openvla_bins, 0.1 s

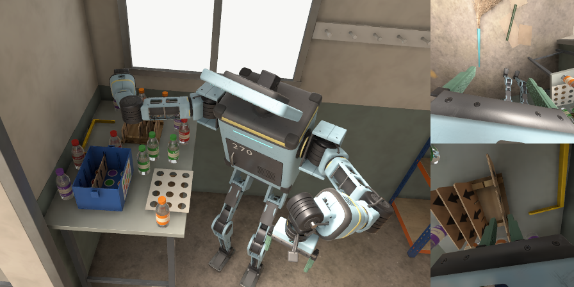R -467 -174 1820, -7 75 66, -100 -8 -2, 24. L 205 321 985, -7 74 66, -85 -39 35, 110. Base. Camera 1255, 7 -75 -66

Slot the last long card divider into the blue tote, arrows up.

128 131 130 128 128 128 56 128 128 128 128 128 128 255 128 128 128
